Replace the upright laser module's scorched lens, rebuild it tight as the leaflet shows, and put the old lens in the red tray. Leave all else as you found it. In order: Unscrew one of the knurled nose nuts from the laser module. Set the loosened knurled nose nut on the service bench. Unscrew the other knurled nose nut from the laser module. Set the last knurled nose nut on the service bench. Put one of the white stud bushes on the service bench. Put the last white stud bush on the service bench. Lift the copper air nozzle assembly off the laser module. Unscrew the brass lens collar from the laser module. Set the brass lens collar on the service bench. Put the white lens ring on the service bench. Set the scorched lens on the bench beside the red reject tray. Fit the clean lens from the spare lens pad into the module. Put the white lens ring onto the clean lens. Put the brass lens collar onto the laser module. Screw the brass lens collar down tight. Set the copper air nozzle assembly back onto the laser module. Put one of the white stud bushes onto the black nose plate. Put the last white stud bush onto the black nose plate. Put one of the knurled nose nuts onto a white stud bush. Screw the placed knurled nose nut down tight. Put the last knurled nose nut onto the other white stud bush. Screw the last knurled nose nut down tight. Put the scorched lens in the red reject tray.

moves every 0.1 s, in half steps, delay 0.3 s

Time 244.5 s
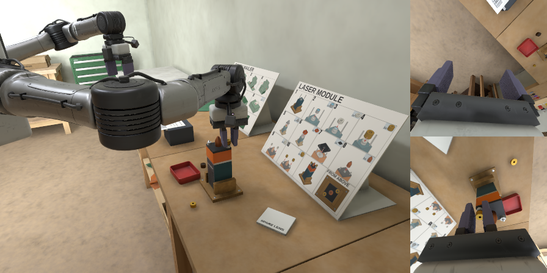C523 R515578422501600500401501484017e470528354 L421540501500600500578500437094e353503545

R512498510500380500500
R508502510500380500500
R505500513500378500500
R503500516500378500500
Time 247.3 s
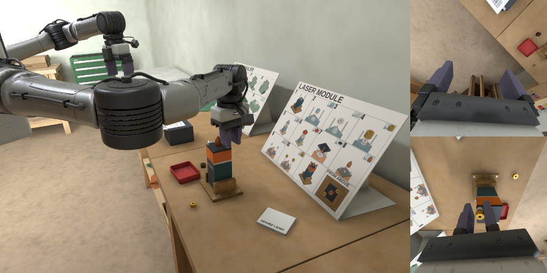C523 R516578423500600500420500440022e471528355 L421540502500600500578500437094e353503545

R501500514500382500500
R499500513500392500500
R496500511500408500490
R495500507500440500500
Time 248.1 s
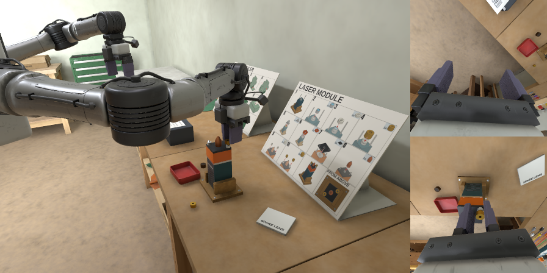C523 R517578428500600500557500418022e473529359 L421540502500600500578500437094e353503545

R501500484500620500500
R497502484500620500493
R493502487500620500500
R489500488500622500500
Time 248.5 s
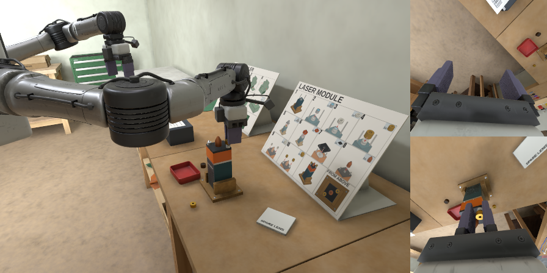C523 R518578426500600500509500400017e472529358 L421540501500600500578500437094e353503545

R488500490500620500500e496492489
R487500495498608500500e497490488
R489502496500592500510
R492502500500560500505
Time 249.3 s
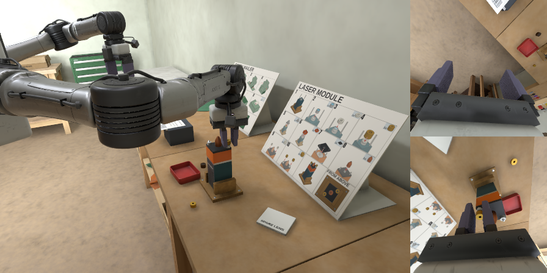C523 R515578422501600500401501487017e470527354 L421540501500600500578500437094e353503545

hold
hold
hold
R507500503500452500500
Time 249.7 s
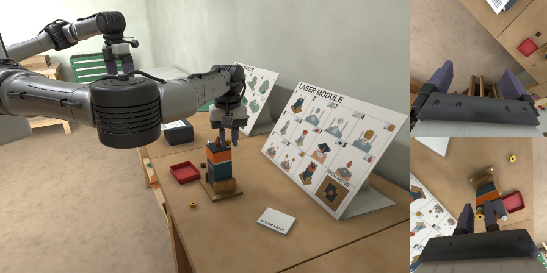C523 R515578422500600500400500491022e470528354 L421540502500600500578500437094e353503545

R513500503500402500500
R514500507500380500500
R510500510500380500500
R509500512500380500500
R507500513500380500500
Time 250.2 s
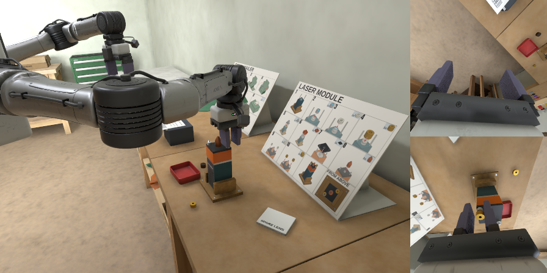C523 R516578423500600500414500449022e471528354 L421540502500600500578500437094e353503545

R503500516500378500500
R501500514500380500500
R497500513500392500500e503498505
R496500511500408500490e503494505
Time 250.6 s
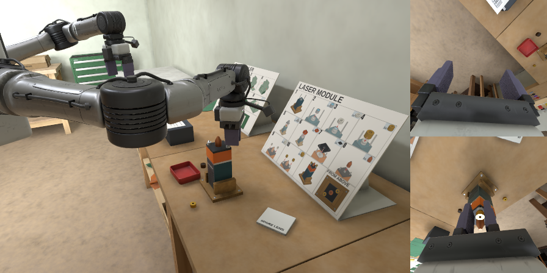C523 R518578425500600500484500401022e472529357 L421540502500600500578500437094e353503545

R498498509502440500500
R498500502500478500500
R501500496500540500500
R504500489500592500500
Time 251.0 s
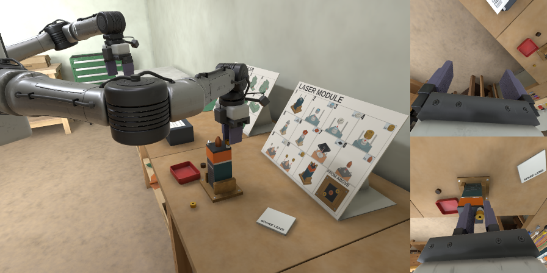C523 R518578428500600500554500416022e473529359 L421540501500600500578500437094e353503545

R505500485500616500500
R501500484500620500500
R497500484500620500500
R493500487500620500500
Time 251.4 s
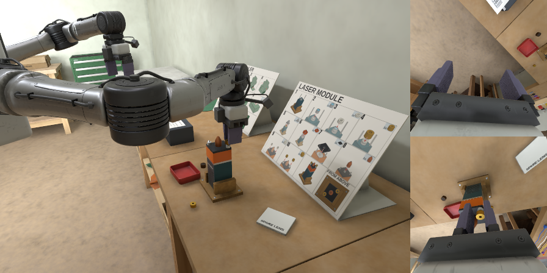C523 R518578427500600500520500402018e473529359 L421540502500600500578500437094e353503545

R491500488498620500493
R488500490498620500500
R488500492500610500500
R489500496500592500510
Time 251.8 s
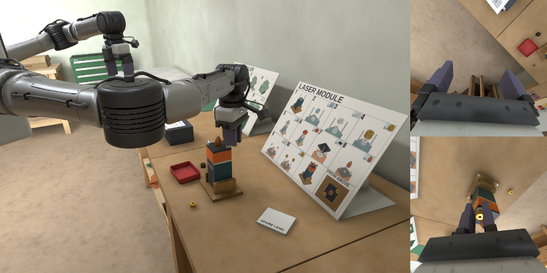C523 R517578424500600501437501422017e471529356 L421540501500600500578500437094e353503545

R493500497500560500505
R498500500500520500500
R505500503500460500500
R511500506500408500500
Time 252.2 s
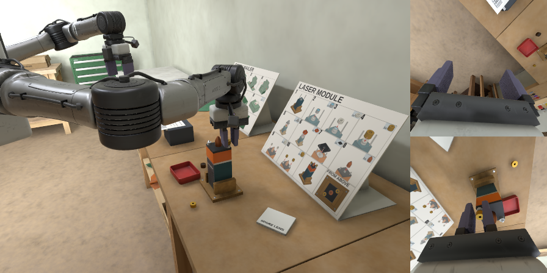C523 R515578422500600500401500484017e470528354 L421540501500600500578500437094e353503545

R514500507500384500500e509500512
R512500510500380500500e506498511
R509500512500380500500e507498513
R505502513500378500500
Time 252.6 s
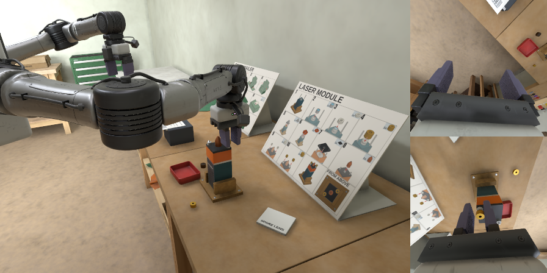C523 R516578423500600500414500449022e471529354 L421540502500600500578500437094e353503545

R503500514500378500500
R501500514500382500500
R497500513500392500500
R496500511500408500490
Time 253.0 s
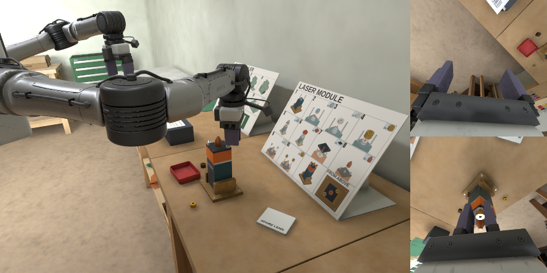C523 R518578425500600501485500401022e472528357 L421540502500600500578500437094e353503545

R495500507500440500500
R498500502500480500500
R503500495500540500500
R506500489500590500500
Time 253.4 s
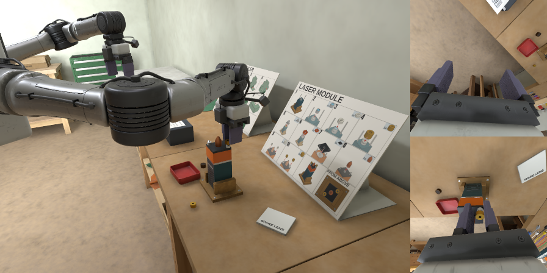C523 R517578428500600500554500416022e473529359 L421540502500600500578500437094e353503545

R503500485500616498500
R501500485500620498500
R497500484500620500494
R493500485500622500500
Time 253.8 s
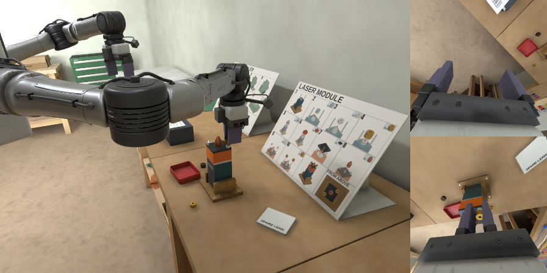C523 R518578427500600500520500402016e473529359 L421540502500600500578500437094e353503545

R491500488500622500500
R488500490500618500500
R489500494500608500500
R489500496500592500510
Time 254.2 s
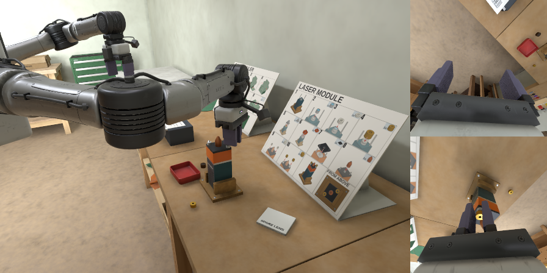C523 R517578423501600500437500423016e471529356 L421540502500600500578500437094e353503545

R493500497500560500506
R498500500500520502500
R505500503500460502500e503494503
R511500504500410500500
